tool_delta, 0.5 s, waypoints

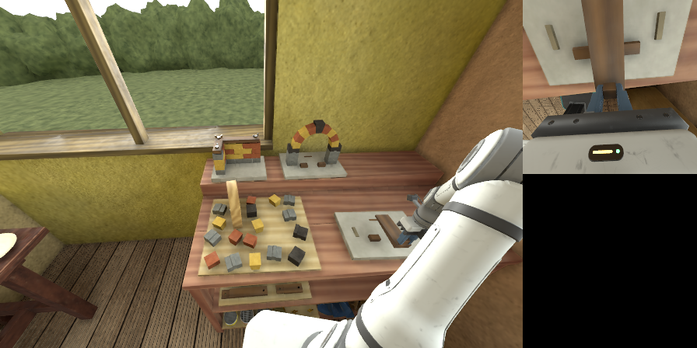R 546 639 379, 0 100 0, 100 0 2, 22. Base. Head 8 39. Camera 753, 0 63 77, 100 0 0

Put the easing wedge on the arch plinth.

R504498513500500499478 B500500500
